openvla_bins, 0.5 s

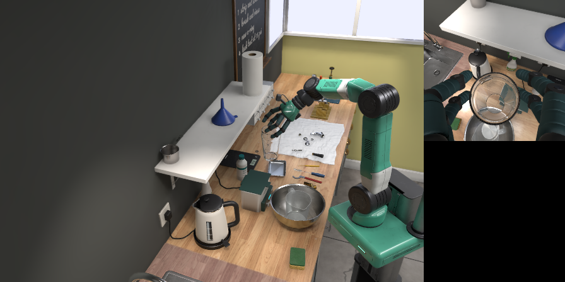R 246 -59 1622, -69 61 39, -1 -55 83, 65, tips 18 -41 147, 18 40 146, -18 46 147, -18 -46 147. Camera 1390, -6 -83 -55

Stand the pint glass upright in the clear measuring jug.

193 192 146 126 96 106 133 128 128 128 128 128 128 128 125 127 128 132 127
